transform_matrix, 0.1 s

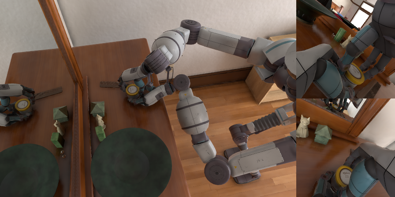R 847 -222 52, -1 -1 -100, 88 -48 0, 62, tips 21 17 153, 30 99 154, 6 99 154. L 840 -217 15, 73 -54 -42, -59 -81 2, 35, tips 23 -19 153, 22 -93 154, 9 -55 79. Camera 900 469 983, -11 -55 -83, -98 19 0
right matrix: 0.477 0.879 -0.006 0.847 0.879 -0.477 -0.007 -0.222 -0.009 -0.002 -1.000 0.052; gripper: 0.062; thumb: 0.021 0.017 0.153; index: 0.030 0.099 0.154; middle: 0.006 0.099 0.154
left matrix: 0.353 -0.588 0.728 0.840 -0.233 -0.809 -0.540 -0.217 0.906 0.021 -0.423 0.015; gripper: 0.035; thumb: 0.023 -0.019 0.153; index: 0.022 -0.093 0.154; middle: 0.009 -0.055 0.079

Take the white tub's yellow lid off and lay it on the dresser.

right matrix: 0.383 0.924 -0.005 0.848 0.924 -0.383 -0.007 -0.223 -0.009 -0.002 -1.000 0.051; gripper: 0.047; thumb: 0.024 0.057 0.143; index: 0.029 0.075 0.150; middle: 0.007 0.085 0.151
left matrix: 0.356 -0.588 0.726 0.840 -0.233 -0.809 -0.540 -0.217 0.905 0.023 -0.425 0.013; gripper: 0.020; thumb: 0.025 -0.059 0.143; index: 0.027 -0.054 0.142
